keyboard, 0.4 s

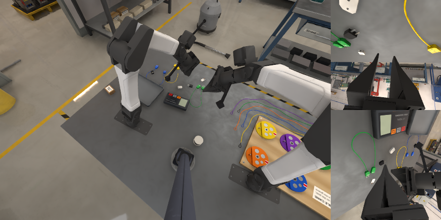R 187 512 380, -56 73 39, -77 -63 9, 0. L 129 587 560, 55 79 27, -42 -2 91, 28. Camera 626, 0 88 47, 100 0 0

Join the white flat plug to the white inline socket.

R> d6 r4 s5 L> d49 r7 s22 q6
